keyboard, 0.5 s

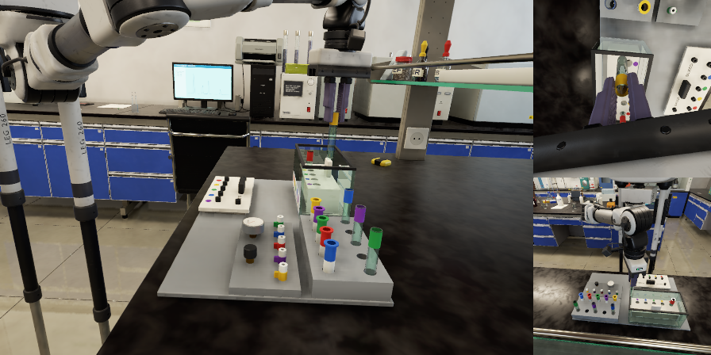R 137 71 657, 0 100 0, -96 0 -30, 14. Base. Camera 302, 1 30 95, 100 -4 0

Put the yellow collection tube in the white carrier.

> a11 f31 w107 x3
